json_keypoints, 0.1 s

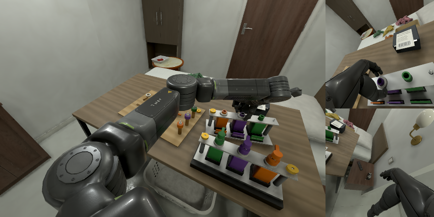R 365 -336 1190, 0 0 -100, 100 0 0, 96, tips 15 -12 123, 21 106 124, 4 106 125, -13 107 122, -28 104 102. L 641 248 967, 0 1 -100, -54 -84 0, 43, tips 15 -18 125, 24 -76 126, 6 -76 125, -10 -41 65, -21 -39 59. Base. Head 54 37. Camera 62 69 1398, 44 65 -62, 81 -59 -3
{"right": {"points": [365.5, -336.0, 1310.2, 307.1, -335.6, 1190.3, 423.1, -335.7, 1190.0], "thumb": [15.0, -12.1, 123.1], "index": [21.1, 105.7, 124.2], "middle": [4.0, 106.3, 125.3], "ring": [-12.5, 106.7, 121.6], "little": [-28.1, 104.4, 102.2]}, "left": {"points": [641.7, 247.5, 1087.1, 623.9, 221.9, 967.0, 658.3, 275.0, 967.3], "thumb": [15.1, -17.7, 124.6], "index": [23.6, -75.6, 125.8], "middle": [6.2, -76.4, 125.1], "ring": [-10.1, -40.7, 64.9], "little": [-21.5, -39.1, 59.2]}, "base": [0.0, 0.0, 0.000], "head": [0.942, 0.647]}

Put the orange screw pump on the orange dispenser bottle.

{"right": {"points": [365.5, -336.1, 1310.1, 307.1, -335.7, 1190.4, 423.1, -335.7, 1189.9], "thumb": [14.9, -12.0, 123.1]}, "left": {"points": [641.7, 247.2, 1095.1, 624.1, 221.8, 975.0, 658.3, 274.6, 975.3], "thumb": [15.3, -17.8, 124.6], "index": [23.7, -76.0, 125.9], "middle": [6.2, -75.9, 125.1], "ring": [-10.3, -40.4, 65.3], "little": [-20.7, -39.1, 60.0]}}
